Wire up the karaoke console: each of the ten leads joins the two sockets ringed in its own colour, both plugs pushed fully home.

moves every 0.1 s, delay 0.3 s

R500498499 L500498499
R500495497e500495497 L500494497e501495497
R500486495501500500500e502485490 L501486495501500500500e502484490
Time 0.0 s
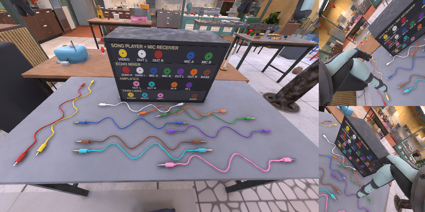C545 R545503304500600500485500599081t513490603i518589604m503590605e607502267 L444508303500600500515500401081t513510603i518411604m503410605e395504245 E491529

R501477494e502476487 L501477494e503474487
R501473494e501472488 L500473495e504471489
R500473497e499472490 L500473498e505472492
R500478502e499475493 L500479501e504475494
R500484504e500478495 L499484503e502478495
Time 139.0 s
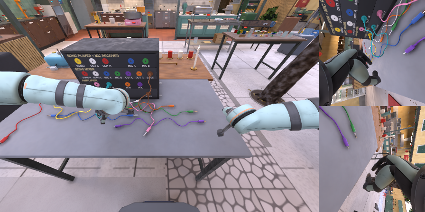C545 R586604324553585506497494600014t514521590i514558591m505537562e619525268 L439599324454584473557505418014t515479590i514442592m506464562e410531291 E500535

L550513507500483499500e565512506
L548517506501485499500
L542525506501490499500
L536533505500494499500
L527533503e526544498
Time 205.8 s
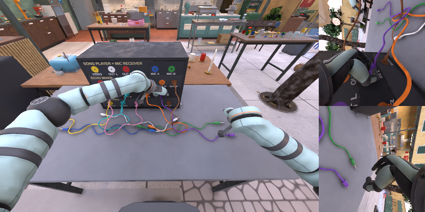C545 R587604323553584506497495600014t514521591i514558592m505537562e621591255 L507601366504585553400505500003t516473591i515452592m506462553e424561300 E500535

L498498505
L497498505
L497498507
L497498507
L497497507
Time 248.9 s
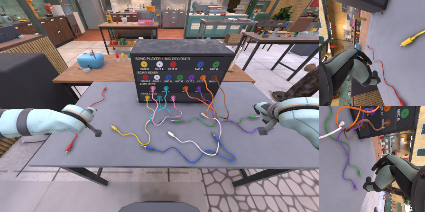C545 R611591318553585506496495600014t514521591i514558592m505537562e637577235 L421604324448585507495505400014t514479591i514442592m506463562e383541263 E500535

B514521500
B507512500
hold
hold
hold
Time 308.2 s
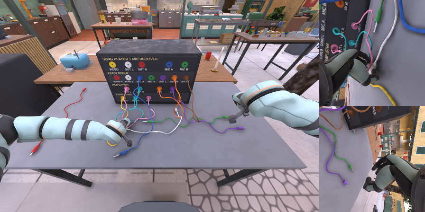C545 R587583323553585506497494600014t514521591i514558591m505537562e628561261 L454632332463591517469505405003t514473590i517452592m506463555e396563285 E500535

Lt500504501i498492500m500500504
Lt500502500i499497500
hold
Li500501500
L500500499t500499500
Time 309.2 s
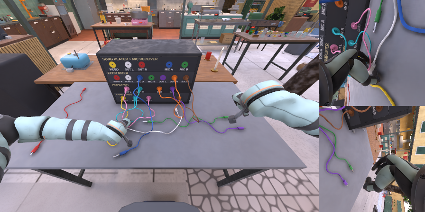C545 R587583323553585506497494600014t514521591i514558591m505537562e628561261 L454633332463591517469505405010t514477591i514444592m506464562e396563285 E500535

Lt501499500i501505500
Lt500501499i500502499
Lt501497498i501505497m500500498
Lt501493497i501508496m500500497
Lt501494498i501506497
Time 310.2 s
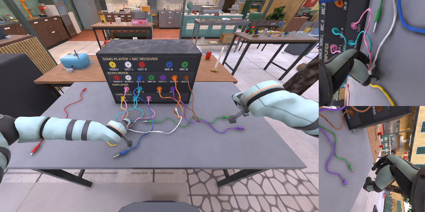C545 R587583323553585506497494600014t514521591i514558591m505537562e628561261 L454633332463591517469505405003t514474590i515452591m506464559e396563285 E500535

hold
hold
L494487496501500504500t501495499i501505498m500499499
L488474493503499508500t501492497i501508496
L480470489503497509500t502488495i502511493m500499499e492480495
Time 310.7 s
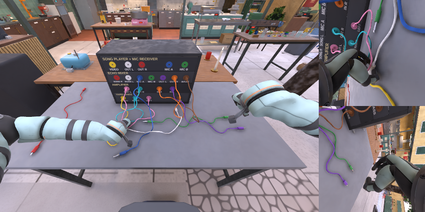C545 R587583323553585506497494600014t514521591i514558591m505537562e628561261 L454633332463591517469505405004t514474590i516452592m506464555e396563285 E500535

L473472486502496508500t502486494i502513492m500500499
L465480483501493505500t502484493i503514491m500500499
L459489481501491502500t502483491i503516489m500500499
L457494480500490501500t503482490i504517488
L456495478499490500500t503481489i504518487
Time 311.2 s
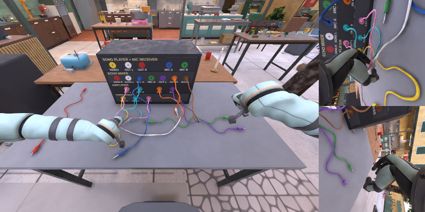C545 R587584323553585506497494600014t514521591i514558591m505537562e628561261 L443621327451585519473505404002t514472590i515453592m506463554e392556282 E500535

L454496475500490500500m500501499
L451497471501490500500m500501500
L447497467502489499500
L448496471502489498500m500501499
L455495480501490499500t503484492i504517489
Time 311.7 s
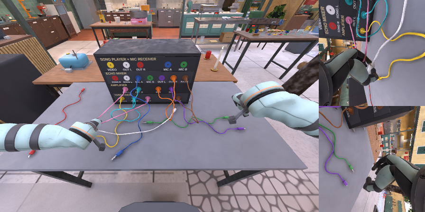C546 R586585322553585506497495600014t514521591i514558591m505537562e626561258 L420617317446584508490503401003t514471589i516453592m505458558e378548264 E500535

L459495485500490500500t502487494i503515491m500501499
L460494484500490500500t503485492i504517489
L459493481501490500500t502487493i503515490m500501499
L458493478501490500500t502491496i502512494m500501498
L457493478500491501500t502492497i502510495
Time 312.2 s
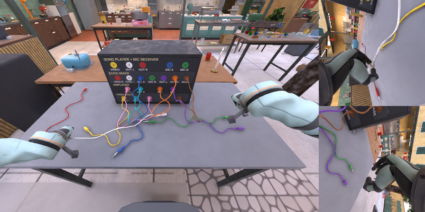C545 R587584324553585506497495600014t514521591i514558591m505537562e628561262 L396615306447585499509505401002t514471589i515452592m505460555e372540245 E500535

L456494480499491501500
L457494481500490500500t502491496i501511493m501501499e504489475
L458494481500490500500t502489495i501513492e504491476
R500499499 L459494481500491500500t502487493i501515490
L463494482500492501500t502489495i503513492
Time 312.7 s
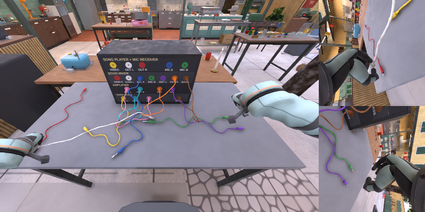C545 R587584324553585506497494600014t514521591i514558591m505537562e628561262 L372612295448585490527505404002t514471590i518452592m505461553e372530228 E500535

L471495485500493501500t502487494i503514491
L484496492
Lt501492497i502510495m500500499
hold
L501499499i502510494
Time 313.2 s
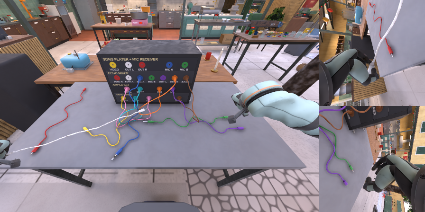C545 R587584323553585506497494600014t514521591i514558591m505537562e628561262 L353610286450585482541505409002t515471589i515452592m506462553e375525217 E500535

hold
hold
hold
hold
hold
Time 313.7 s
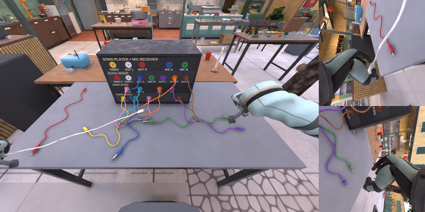C545 R587584323553585506497494600014t514521591i514558591m505537562e628561262 L352610286449584482541505409002t515472590i518452592m506462552e375525217 E500535

hold
L499498497500499500500
L494498485500497500500
L489497472500495500500
L486497464500493499500
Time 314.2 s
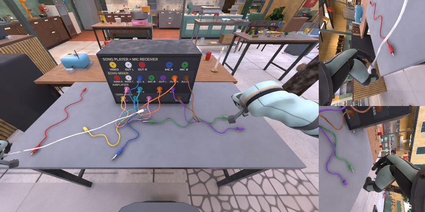C545 R587584323553585506497494600014t514521591i514558591m505537562e628561262 L352610286450584482541505409002t514472590i519453592m506462552e375525217 E500535

L484497459500492500500e510491478
L484497458500491500500e510492478
L484497458500491500500e511491480
L484497458500492500500t503491496m500500501e513491481
L487495463500494500500
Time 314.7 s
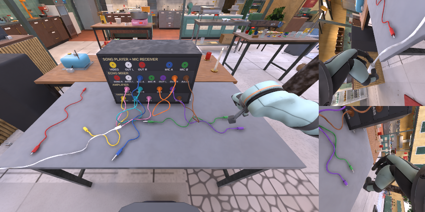C545 R587584323553585506497494600014t514521591i514558591m505537562e628561262 L345609269452585476552505415002t514472590i519453592m506462552e378520208 E500535

L503490490500504500500
L519485519500514500500
L526484534499518500500
L527484538500519500500t503490495i499511493
L528485539500519500500t503488494i499513492
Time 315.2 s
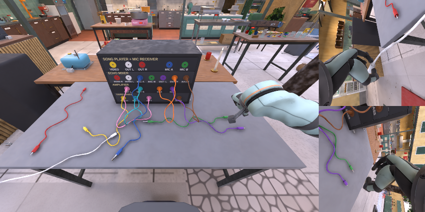C545 R587583324553584506497494600014t514521591i514558591m505537562e628561262 L342606256453585475554506416002t515472590i519453592m506462553e385515198 E500535

L528485538500519500500t503486493i501514491
L527485537501520500500t502484492i503515490
L527484537501520500500t502482490i504516489
L527484537501519500500t502481489i504518487
L528485537501519499500e492504513
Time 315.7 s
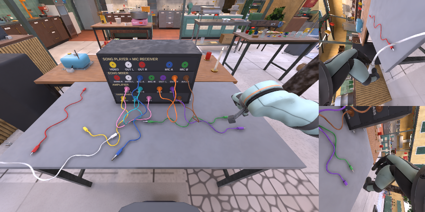C545 R587584323553585506497494600014t514521591i514558591m505537562e628561262 L357598277447584492522505402002t516472590i515453592m506462553e385513201 E500535

L530486535500520499500
L532486533500520500500t502483490
L535487531501519500500
L537488529501519500500
L539489528501519499500
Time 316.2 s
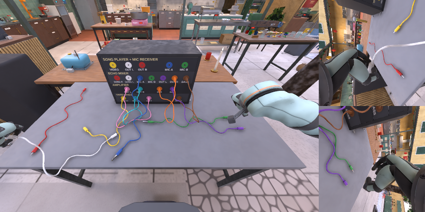C545 R587584324553584506497494600014t514521591i514558591m505537562e628561262 L372591298448585512485504401000t516470589i516453592m506462553e382514208 E500535

L539490526501519499500
L540490525500520500500t501484492
L541490525500520500500
L541490526501519499500
L541490526501519499500
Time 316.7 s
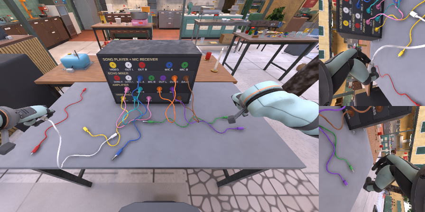C545 R587584324553585506497494600014t514521591i514558591m505537562e628561262 L394586315456585530451505413000t516469588i516453592m506462553e378517218 E500535

L540491526500519500500
L540492526500519500500
L540493527501519500500e499532543
L541494527501519500500t503485493i504519486e504531545
L541496528501520500500e509530546
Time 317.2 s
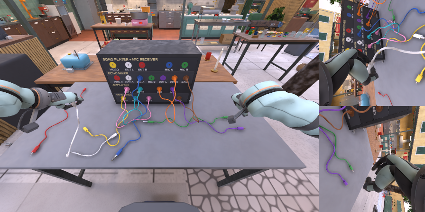C545 R587584323553585506497494600014t514521591i514558591m505537562e628561262 L417581330469585543423504437000t515469588i516452592m506462553e372530235 E500535

L540497529501519499500
L540498529501519499500
L540498529500519500500
L540499530500519500500
L538499530501518500500
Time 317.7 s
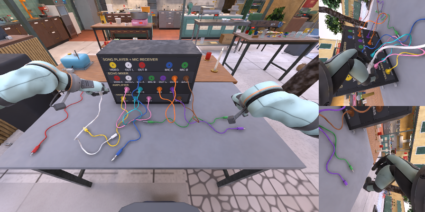C545 R587584323553585506497494600014t514521591i514558591m505537562e628561261 L440580346488585551405505469000t514469588i516453592m506462553e376547259 E500535

L528501530501513500500
L516504530501507500500
L506506529
L500506525501500500500
L497503514
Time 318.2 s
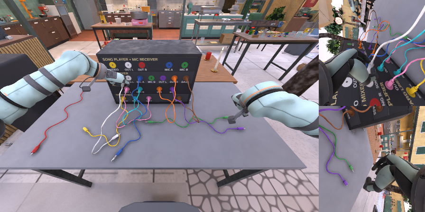C545 R587584323553585506497494600014t514521591i514558591m505537562e628561261 L459581363504585552400505500000t515469588i516453592m506462553e392557282 E500535

hold
Lt503486494i504518486
Lt502491497i503514490m500500499
Lt501495499i502510493
L500499499
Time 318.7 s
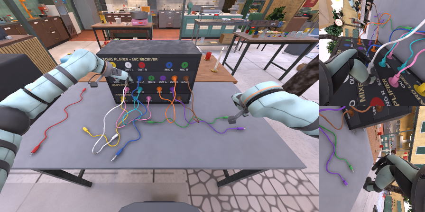C545 R587584323553585506497494600014t514521591i514558591m505537562e628561261 L460583372505585553400505501000t515469588i516453592m506462553e401560289 E500535

hold
Lt502492497
hold
hold
hold
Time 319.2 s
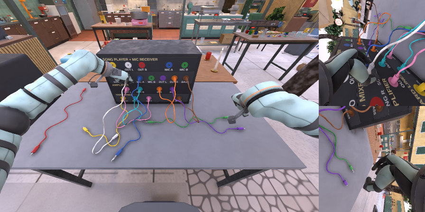C545 R587584323553585506497494600014t514521591i514558591m505537562e628561261 L460583372505585553400505501002t514472590i516454591m506462552e401560289 E500535

hold
L500500501498500500500t501491497i502508496m500500501
L500501504496500500500
L500501505495500500500
L501501504496500500500
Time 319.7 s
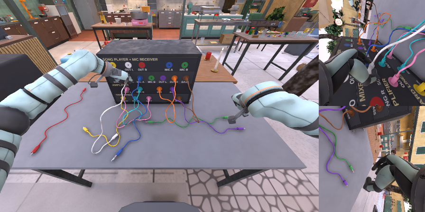C545 R587584323553585506497494600014t514521591i514558591m505537562e628561261 L460583372505585552400505501002t515472590i516454591m506462552e401560289 E500535

hold
hold
L499498498500500500500
hold
L500498499
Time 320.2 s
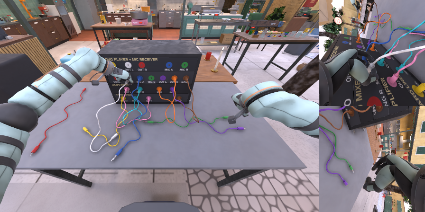C545 R587584323553585506497494600014t514521591i514558591m505537562e628561261 L460585374505588547400505500001t514471590i520454591m506462553e405559291 E500535

Lt502492496i497509495
hold
hold
Lt501493497i497504498
Lt501492496i498504498
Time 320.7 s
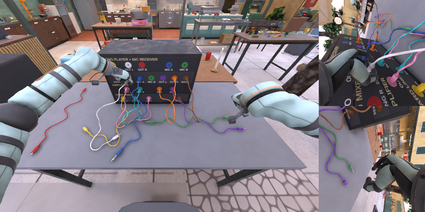C545 R587584323553585506497494600014t514521591i514558591m505537562e628561261 L460585375505588547400505500000t514471590i521455591m506462553e405559291 E500535

Lt501491495i499506496
Lt501490494i501508494
Lt501488494i502511494
hold
Li502511493
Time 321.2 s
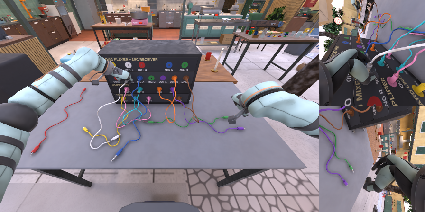C545 R587584323553585506497494600014t514521591i514558591m505537562e628561261 L460585375505588547400505500000t515467589i516459590m506462552e405559291 E500535

L500499499501499500500t502486492i503511491
L500499499503497500500i503512491
L499499499503497500500
L499500499503497500500
L499500499504497500500
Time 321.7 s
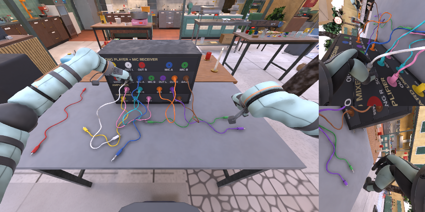C545 R587584323553585506497494600014t514521591i514558591m505537562e628561261 L460585375504588548400505499000t515467590i516459591m506462552e405559291 E500535

L500500499504497500500i503512491
L500499499504496500500t502486492
L500499499504496500500
hold
L499499498
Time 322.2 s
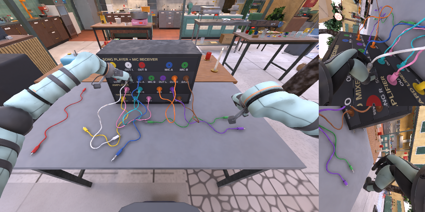C545 R587584323553585506497494600014t514521591i514558591m505537562e628561261 L460585375501584554400505493000t515467590i516459591m506462552e402560289 E500535

hold
hold
L500498484
L500499468
L499499456t502485491i503513490e472493477
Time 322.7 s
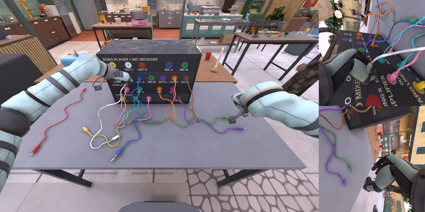C545 R587584323553585506497494600014t514521591i514558591m505537562e628561261 L460586375500583556401506491000t515467590i516459591m506462552e401561288 E500535

L496500451500498500500t503483489i504514488
L486509456499493500500t503481488i504516487
L475518467499489500500t503481487i504516486
L467523482499486499500
L463526493498483499500i504517485
